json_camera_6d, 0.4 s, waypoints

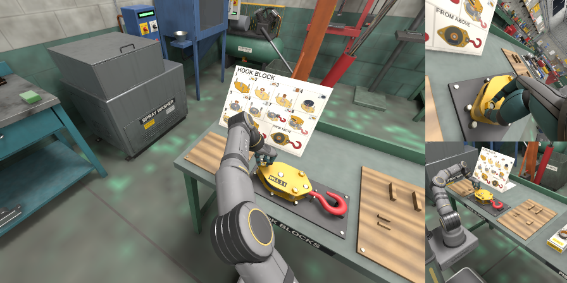R 190 84 671, -1 72 69, 99 9 -8, 7, tips 13 25 104, 13 52 106, 6 38 53. Base. Camera 589, 0 -72 -70
{"arm": {"position": [0.190, 0.084, 0.671], "rotation": [0.123, -0.687, 0.716, 0.992, 0.089, -0.085], "gripper": 0.007, "thumb": [0.013, 0.025, 0.104], "index": [0.013, 0.052, 0.106], "middle": [0.006, 0.038, 0.053]}, "base": [0.000, 0.000, 0.000]}

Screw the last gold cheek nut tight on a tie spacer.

{"arm": {"position": [0.189, 0.079, 0.668], "rotation": [-0.231, -0.674, 0.702, 0.973, -0.159, 0.167], "gripper": 0.011, "thumb": [0.013, 0.023, 0.104], "index": [0.013, 0.055, 0.105], "middle": [0.006, 0.036, 0.053]}, "base": [0.000, 0.000, 0.000]}
